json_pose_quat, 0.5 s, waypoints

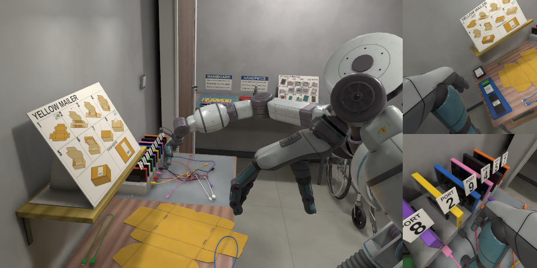R 876 -561 50, 15 40 -90, 29 -89 -35, 41, tips 20 16 148, 21 101 149, 8 54 93. L 458 449 479, 0 0 -100, -100 0 0, 119, tips 21 14 152, 30 -130 154, 6 -130 154. Base. Camera 566 998 825, 7 -94 -35, -100 -8 2
{"right": {"position": [0.876, -0.561, 0.050], "rotation": [0.196, -0.967, -0.129, -0.103], "gripper": 0.041, "thumb": [0.020, 0.016, 0.148], "index": [0.021, 0.101, 0.149], "middle": [0.008, 0.054, 0.093]}, "left": {"position": [0.458, 0.449, 0.479], "rotation": [0.000, -0.709, 0.705, 0.000], "gripper": 0.119, "thumb": [0.021, 0.014, 0.152], "index": [0.030, -0.130, 0.154], "middle": [0.006, -0.130, 0.154]}, "base": [0.000, 0.000, 0.000]}

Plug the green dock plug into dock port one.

{"right": {"position": [0.879, -0.555, 0.033], "rotation": [0.183, -0.969, -0.131, -0.105], "gripper": 0.042, "thumb": [0.021, 0.015, 0.148]}, "left": {"rotation": [0.000, -0.707, 0.707, 0.000]}, "base": [0.000, 0.000, 0.001]}
